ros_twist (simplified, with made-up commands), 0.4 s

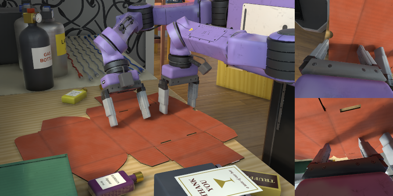R 532 -71 750, 0 51 -86, -100 -1 0, 89. L 371 -77 750, 2 0 -100, 100 1 2, 91. Base. Camera 910 651 1119, -48 -80 -36, -86 51 0

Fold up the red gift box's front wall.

right_twist: {linear: {x: 0.000, y: 0.000, z: 0.000}, angular: {x: 0.00, y: 0.00, z: 0.00}}
right_gripper: {position: 0.090}
left_twist: {linear: {x: -0.010, y: 0.017, z: 0.031}, angular: {x: 0.00, y: 0.00, z: 0.00}}
left_gripper: {position: 0.088}
cmd_vel: {linear: {x: 0.000, y: 0.000}, angular: {z: 0.000}}
